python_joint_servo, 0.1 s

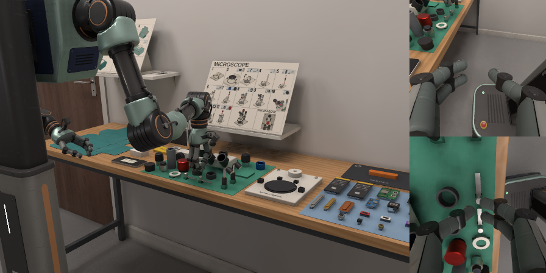R joints -10 22 111 22 -99 -165, 361 -325 60, 0 0 -100, -99 13 0, 6, tips 0 -13 142, 12 11 144, -12 11 144. L joints -36 17 115 77 -78 -7, 216 92 101, 0 -88 -47, -100 0 0, 30, tips 0 24 145, 12 -23 146, -12 -23 146. Torso joints 803. Base. Camera -751 -976 532, 84 47 -27, 48 -87 -3
right.servo_j([-0.177, 0.377, 1.931, 0.377, -1.733, -2.883])
right.gripper.move(0.006)
right.move_thumb(0.000, -0.013, 0.142)
right.move_index(0.012, 0.011, 0.144)
right.move_middle(-0.012, 0.011, 0.144)
left.servo_j([-0.629, 0.290, 2.009, 1.347, -1.363, -0.127])
left.gripper.move(0.030)
left.move_thumb(0.000, 0.024, 0.145)
left.move_index(0.012, -0.023, 0.146)
left.move_middle(-0.012, -0.023, 0.146)
torso.move(0.803)
base.move(0.000, 0.000, 0.000)

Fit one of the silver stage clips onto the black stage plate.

right.servo_j([-0.177, 0.379, 1.932, 0.379, -1.732, -2.880])
right.gripper.move(0.018)
right.move_thumb(0.000, -0.019, 0.145)
right.move_index(0.012, 0.018, 0.147)
right.move_middle(-0.012, 0.018, 0.147)
left.servo_j([-0.629, 0.291, 2.008, 1.348, -1.363, -0.128])
left.gripper.move(0.029)
left.move_index(0.012, -0.023, 0.147)
left.move_middle(-0.012, -0.023, 0.147)
